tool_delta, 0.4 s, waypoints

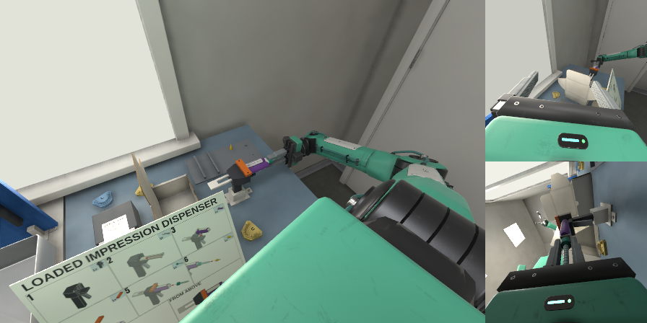R 102 569 541, -87 -4 -49, 1 100 -9, 20. L -476 263 174, 50 17 85, 83 17 -53, 110. Base. Head -40 47. Camera 697, 0 73 69, 100 0 0

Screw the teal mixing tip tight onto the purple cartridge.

R500500500499500601494 L500500500500500500500 B500500500
